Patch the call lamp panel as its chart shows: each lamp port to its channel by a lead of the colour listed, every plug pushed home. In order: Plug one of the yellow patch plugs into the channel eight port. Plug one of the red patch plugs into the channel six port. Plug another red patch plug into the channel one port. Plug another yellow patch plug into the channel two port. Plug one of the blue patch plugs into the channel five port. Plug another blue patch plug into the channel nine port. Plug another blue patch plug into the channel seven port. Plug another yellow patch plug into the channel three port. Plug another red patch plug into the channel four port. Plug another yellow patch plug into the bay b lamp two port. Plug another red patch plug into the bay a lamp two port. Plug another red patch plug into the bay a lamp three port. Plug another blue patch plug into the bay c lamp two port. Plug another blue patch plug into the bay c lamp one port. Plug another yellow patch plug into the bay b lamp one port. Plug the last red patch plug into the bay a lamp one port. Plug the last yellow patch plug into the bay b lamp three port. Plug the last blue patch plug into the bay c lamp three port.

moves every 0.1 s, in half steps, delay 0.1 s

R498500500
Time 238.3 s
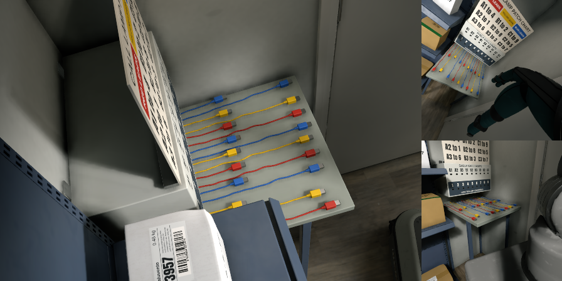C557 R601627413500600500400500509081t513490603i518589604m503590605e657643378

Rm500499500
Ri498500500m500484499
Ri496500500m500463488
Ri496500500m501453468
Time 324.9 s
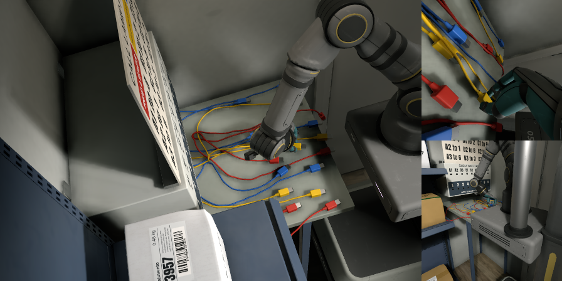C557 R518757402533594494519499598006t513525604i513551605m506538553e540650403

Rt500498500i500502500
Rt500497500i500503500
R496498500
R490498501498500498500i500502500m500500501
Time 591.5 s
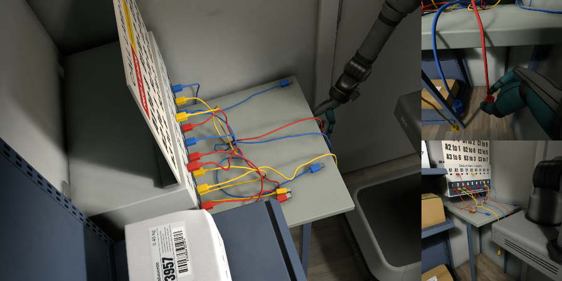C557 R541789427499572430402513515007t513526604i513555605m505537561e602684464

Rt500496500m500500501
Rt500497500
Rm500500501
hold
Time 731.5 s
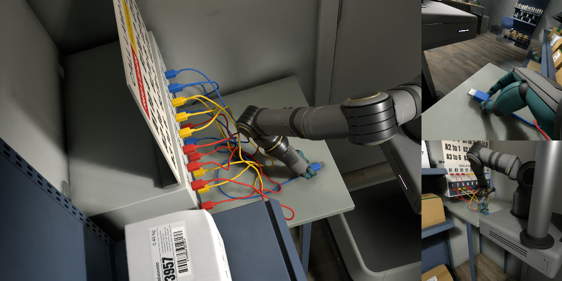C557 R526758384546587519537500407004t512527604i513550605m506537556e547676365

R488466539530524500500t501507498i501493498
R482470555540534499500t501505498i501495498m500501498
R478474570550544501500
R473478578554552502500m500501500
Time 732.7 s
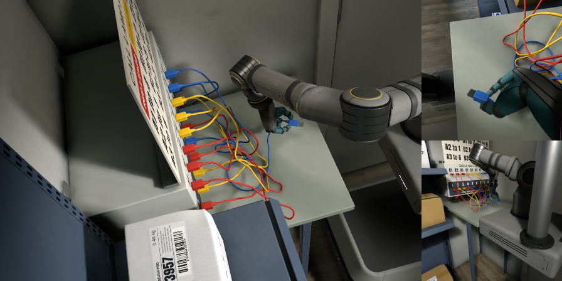C557 R514746415564570531463564433005t513527604i513551605m506537554e545676367

R456454561539570521500t501506499
R453446553536570524500
R453438545534570526500e498502500
R452432539532570528500e504486502
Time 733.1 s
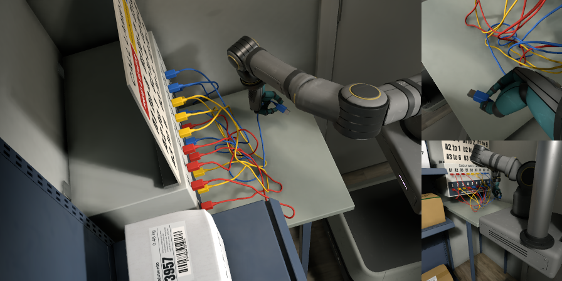C557 R507739424567572521436569466005t513527604i513551605m506537554e544676369

R454428533528570530500e508476501
R454426529526572532500e510472501
R454424529522572535500e510478499
R454424529520572537500e508488495
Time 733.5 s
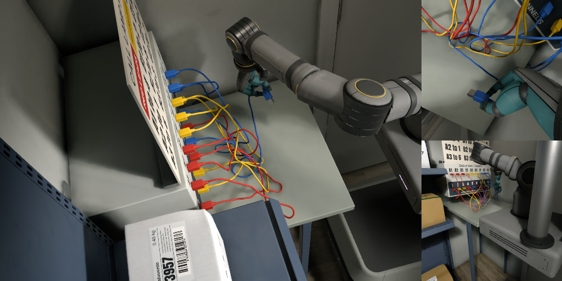C557 R499728429560579508420560505005t513527604i513551605m506537554e545674370

R456422529517570539500e506492496
R456422529515570541500
R458424529513568543500
R456424529511568545500e510486495
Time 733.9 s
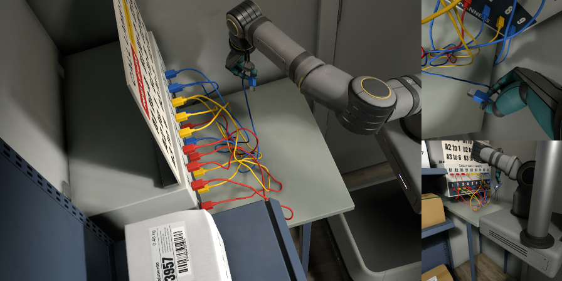C557 R492716433543590496419541541005t513527604i513551605m506537554e546672369

R456428527507566548500t502508498i501492498e514480495
R454430525503566550500t502509497i501491497m500500499
R449438523501564552500t501511497i501489497
R443446520500564554500t501512496i502488496
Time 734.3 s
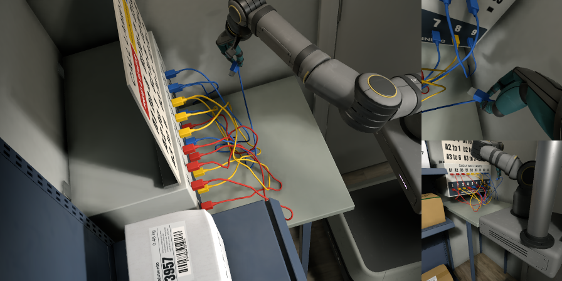C557 R484705437516598489432519570004t513527604i513551605m506537554e547669369

R435454518498562556500t501513496i502487496m500500499e503502492
R431462515496560558500e501506492
R427468513494554559500e500508494
R426476509492550557500e498508496
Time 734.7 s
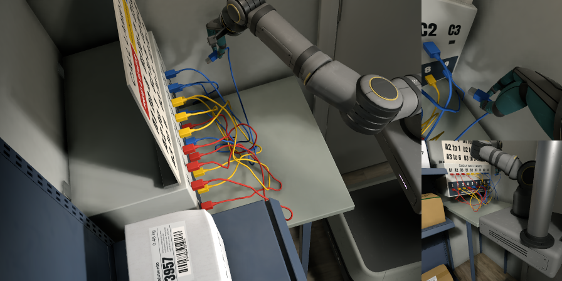C557 R473698440482598488456503590004t513528604i513551605m506537553e548670368

R424486505493542549500e494512500
R426494501492532539500e491512509
R429504495496520526500e485512517
R435510492e483512521
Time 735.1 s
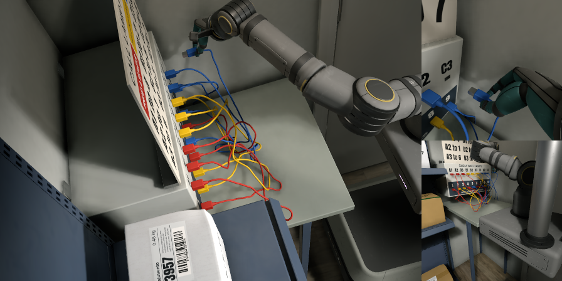C557 R460696441456590491476498597004t513528604i513551605m506537553e547671368

R447512491499504508500
R462510494
R478508495
hold
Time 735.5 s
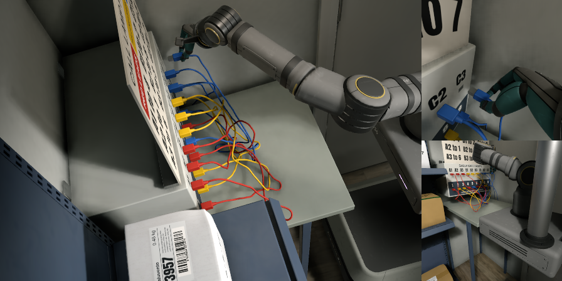C557 R452697439452587492479498598004t513528604i513551605m506537553e544673371

Rt500508498i502491497
Rt500505499i501494498
Rm500500501
hold
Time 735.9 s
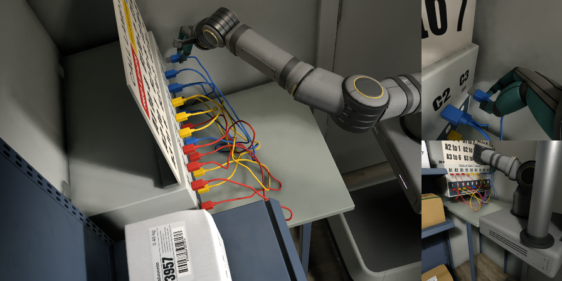C557 R451698439452587492479498598005t513527604i513551605m506537553e544674372

hold
R496496500502496494500
R492496501501492488500
R488496501501492488500
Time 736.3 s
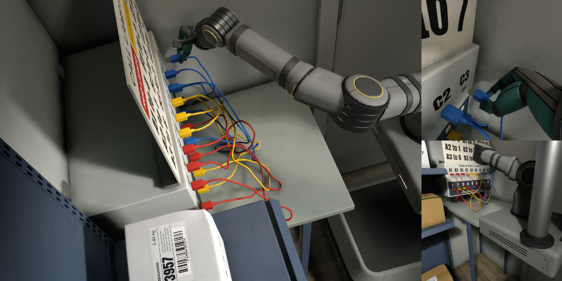C557 R451698439453588491479498598005t513527605i513551605m506537554e544674372

R488498501
R490498499
R490500497e501488512
R492498497e503484510
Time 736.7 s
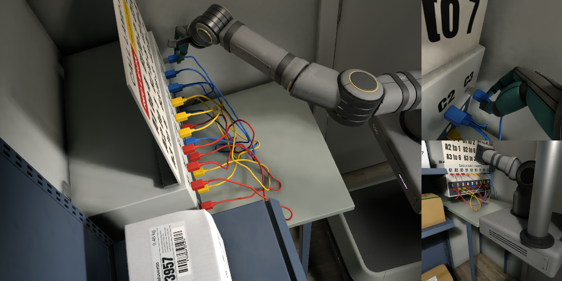C557 R450697439457590491476499597005t513527605i513551605m506537554e542674375

R494498498e505484508
R496498498500498500500
hold
hold
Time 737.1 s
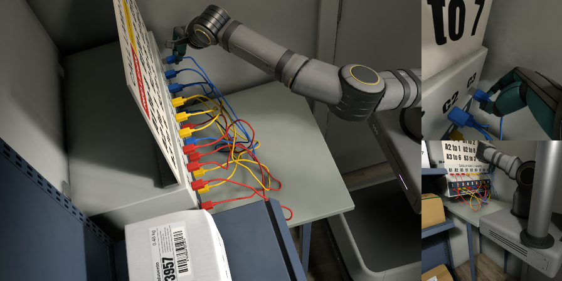C557 R449697438457590490475499597005t513527605i513551605m506537554e543672377

hold
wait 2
R504500502
R510500503
R516498505
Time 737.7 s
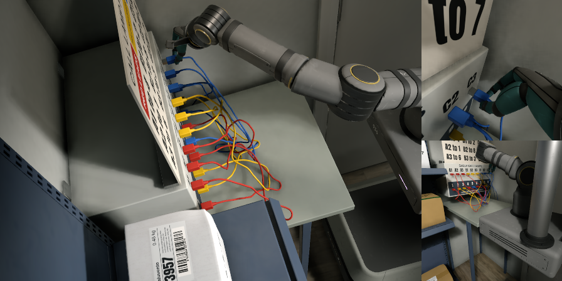C557 R449697438457590490475499597005t513527605i513551605m506537554e543671377

R522498507
R522498507
R518500505
R512500503
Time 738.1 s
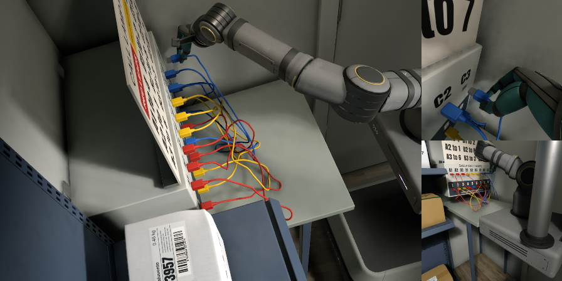C557 R452697439457590490475499597005t513527605i513551605m506537554e544670375

Rt499506498m500500501
hold
hold
hold
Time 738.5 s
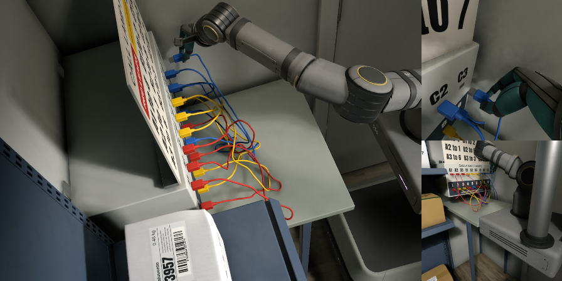C557 R453697439457590490475499597005t512527604i513551605m506537554e545669374

hold
hold
hold
hold
R494500500498506498500
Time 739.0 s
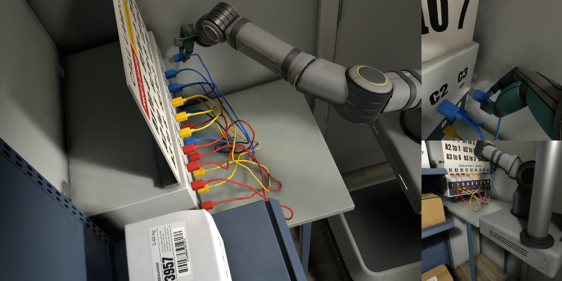C557 R453697439457590490475499597005t512527604i513551605m506537555e545669374

R488502501496510496500
R484502499
R482502497
Rt501507498i501493498
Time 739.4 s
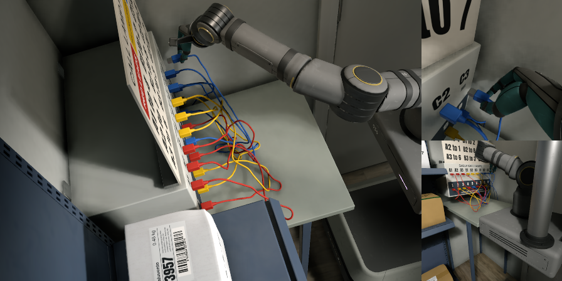C557 R451698439458590490479501598005t512527604i513551605m506537555e544671376

R492500497t501506498i501494498
hold
hold
Rt500506499
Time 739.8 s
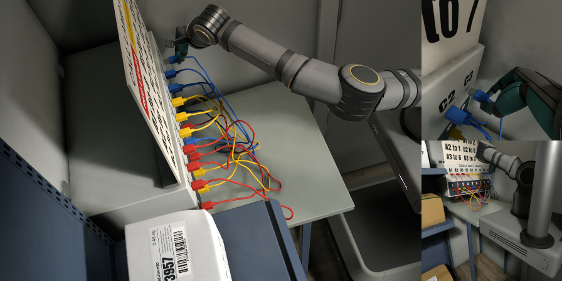C557 R450698438458590490479501598005t513527604i513551605m506537555e543672377

hold
hold
R504498502
R508498503
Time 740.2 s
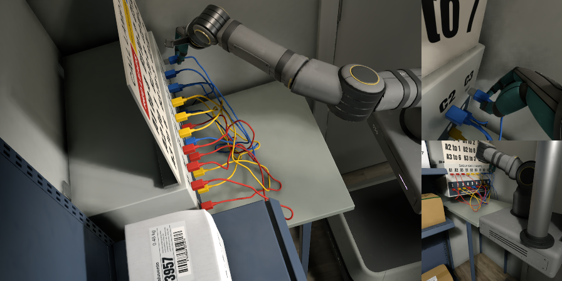C557 R450698438458590490479501598005t513527604i513551605m506537555e543672377

R516498505
R522500507
R522500507
R518500505
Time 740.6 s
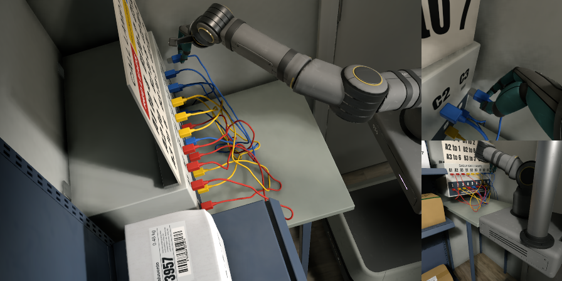C557 R452698439458590490479501598005t513527604i513551605m506537555e544671375

hold
R506500504
hold
hold
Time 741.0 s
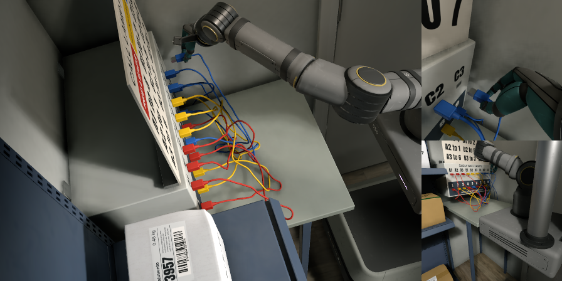C557 R454698440458590490479501598005t513527604i513551605m506537555e545670374

hold
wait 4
R492500501498500500500
R486500501496500500500
R482500499
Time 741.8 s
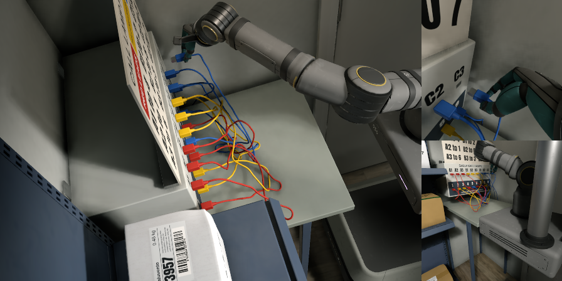C557 R454698439458590490479501598005t513527604i513551605m506537555e545670374

R482500499
hold
hold
R496498500500498500500
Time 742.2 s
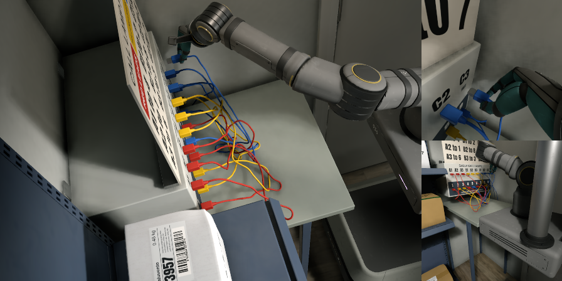C557 R451698439458590489479503598005t513527604i513551605m506537555e543671377

hold
hold
R500500500500500500500
hold
R504500502
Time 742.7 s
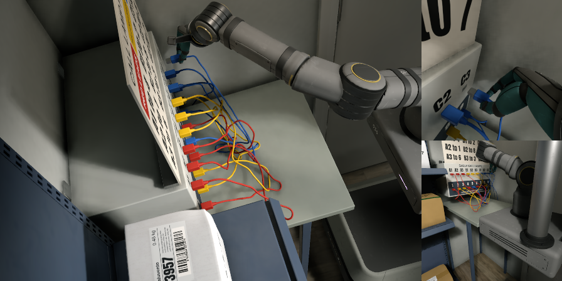C557 R451698439458590488478503598005t513527604i513551605m506537555e543671377

R510498503
R516498505
R522498507
R522500507
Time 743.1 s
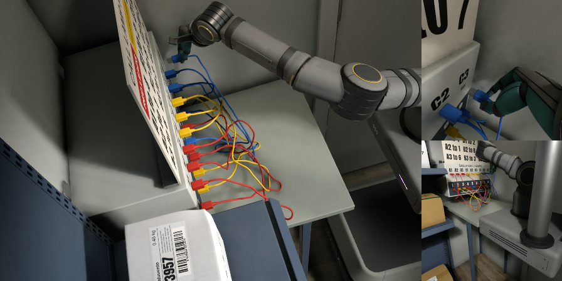C557 R452698439458590489479502598005t513527604i513551605m506537555e544670376

R518500505t501507498i500495499
hold
hold
hold
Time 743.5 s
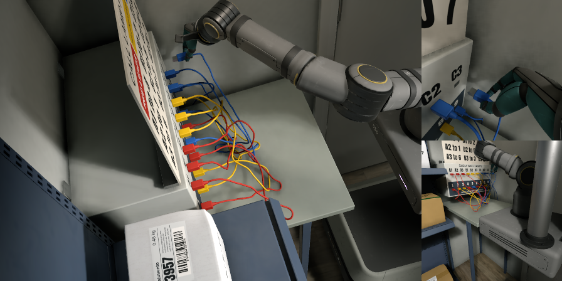C557 R455698440458590489479502598005t513527604i513552606m506537555e545669374

hold
hold
hold
hold
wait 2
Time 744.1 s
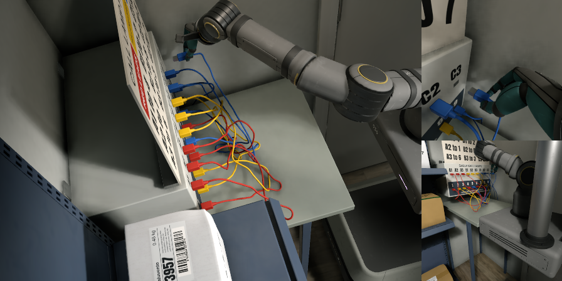C557 R455698440458590489479503598005t513528604i513552606m506537555e545669374

hold
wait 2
Rt500505499i501493498
hold
R502500502 B501500500
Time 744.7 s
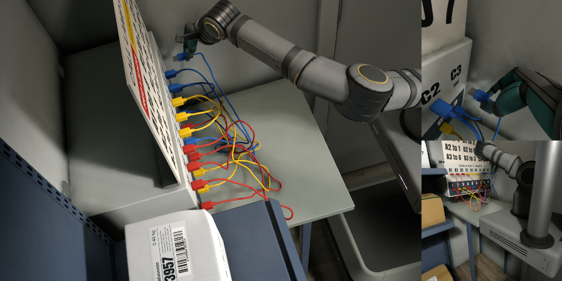C557 R455698440458590489479503598005t513527604i513552606m506537555e545669374

R508500501 B503500500
R512500503 B506500500
R518500505 B508500500
R524500506 B511500500
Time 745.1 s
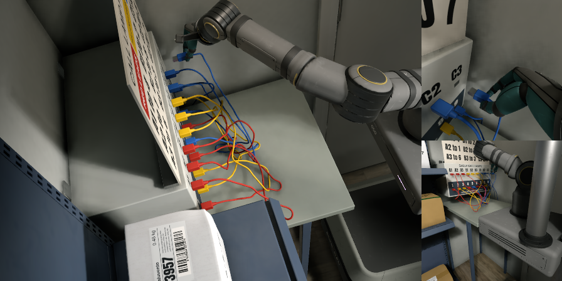C557 R455698440458590489478502598005t513527604i513552606m506537555e544668373

R531500508 B513500500
R535500508 B515500500
R537500510e515490483 B515500500
R539498510 B515500500
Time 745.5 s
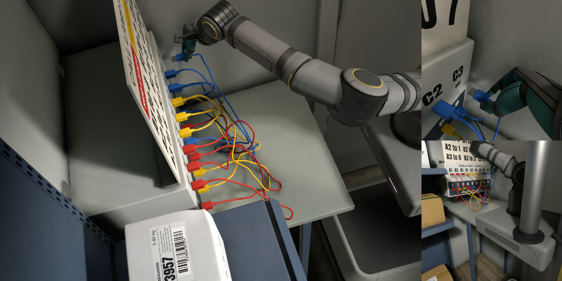C557 R454698440458590488478502598005t513527604i513552606m506537555e542666370

R537498510 B514500500
R535498508 B513500500
R531500508 B511500500
R526500506 B509500500
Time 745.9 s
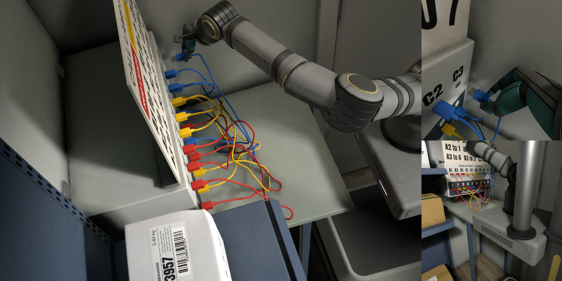C557 R454698440458590489479502598005t513527604i513552606m506537555e538665366

R520500507 B506500500
B503500500
hold
hold
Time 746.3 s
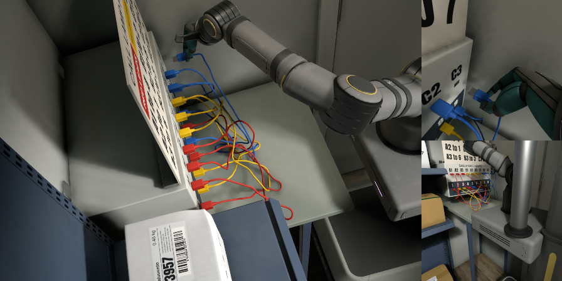C557 R455698440458590489479502598005t513527604i513552606m506537555e538663364

hold
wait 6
R492498499502498500500
R484498495506498500500
R471498492
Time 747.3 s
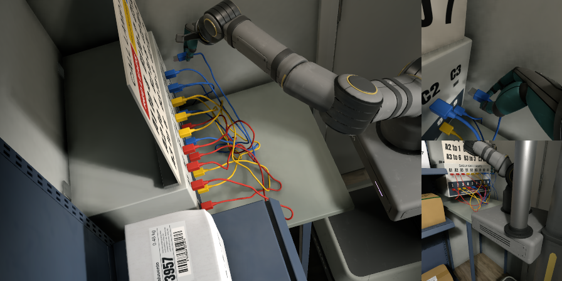C557 R455698440458590489478502598005t513527604i513552606m506537555e538663364

R463498490504498500500
R465498492
R474498494t500506498i501493498
R482500497t500508498i501492498
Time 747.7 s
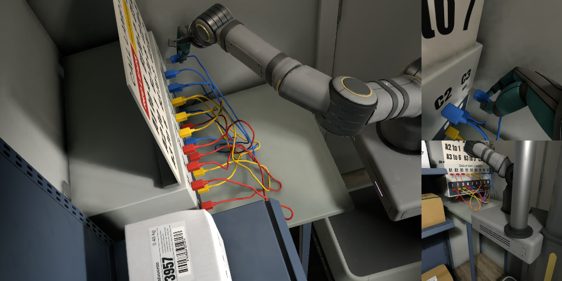C557 R450698439459591490477500597005t513527604i513552606m506537555e535665365

R486500497t500506498i501494498
R486500499
R488500499
R490500499
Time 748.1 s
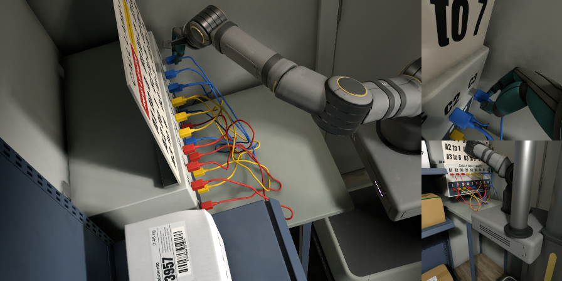C557 R448697438459591490477500597005t512527604i513552605m506537555e534666367

Ri501493498
Rt502507498i501491498m500500499
Rt503509498i502490497
Rt503510497i502489496
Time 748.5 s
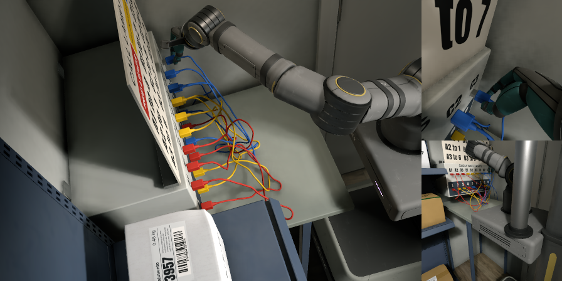C557 R447697438459591490477500597004t511527604i513551606m506537554e534667367

Rt504511497i502488496m500500499
Rt504517494i503483494
R496500496t506528487i506473486m499500500
R494500494t507536479i508465478
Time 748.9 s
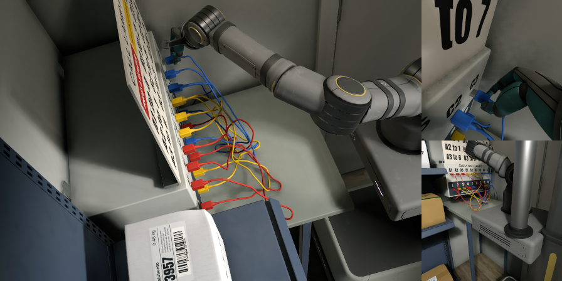C557 R447697438459591490477500597003t511528604i513551605m506537553e534667367

R493500490i508465477
R491500489t507536479i508464477
R487500485m500501499
R483500483
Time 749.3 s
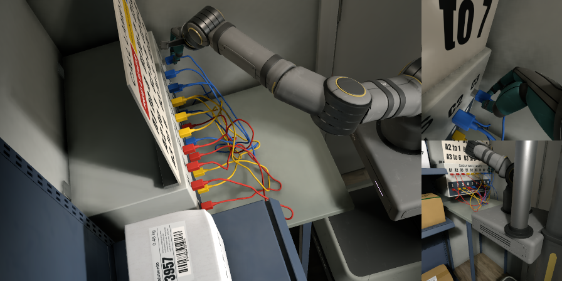C557 R447697438459591491478500597002t511529603i513551605m505537553e534667367

R481502483
R479502483
R477502483498498504500
R475502484497498508500
